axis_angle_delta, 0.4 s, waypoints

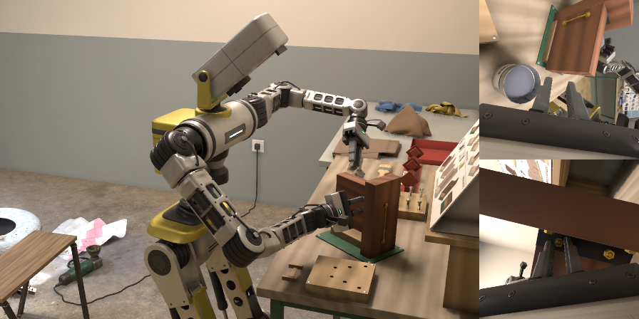R 453 182 966, 64 76 12, 39 -19 -90, 17. L 336 405 1008, 21 -74 -64, -29 -67 68, 24. Base. Camera 880 -1400 1667, -45 83 -33, 88 47 0

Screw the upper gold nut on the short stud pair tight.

right position: 0.5 0.0 0.0; rotation: -0.43 -0.90 0.00 14.1; gripper: 0.7
left position: 0.1 0.1 -0.1; rotation: -0.70 0.71 -0.08 0.1
